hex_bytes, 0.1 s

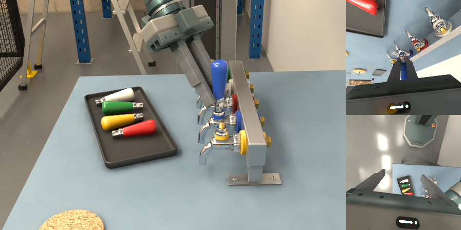R -165 110 1110, 0 100 0, 99 0 -11, 128. L 62 360 714, 44 77 -47, 73 -1 68, 18. Camera 471, -2 48 87, 100 4 0

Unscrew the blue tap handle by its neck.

8008018008008007FF0008197FE8078A480A8B2C40
